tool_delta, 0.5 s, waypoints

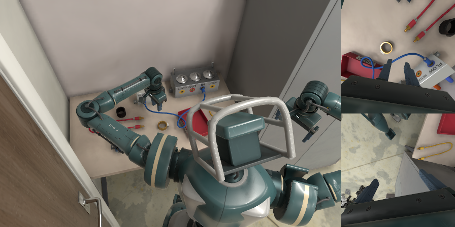R 444 790 519, 7 99 7, -64 -1 77, 110. L -60 989 774, 3 100 3, -63 0 78, 34. Base. Camera 1107, 1 81 59, 100 -1 0

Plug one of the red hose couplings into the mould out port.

R500500500 L606522530502501557500
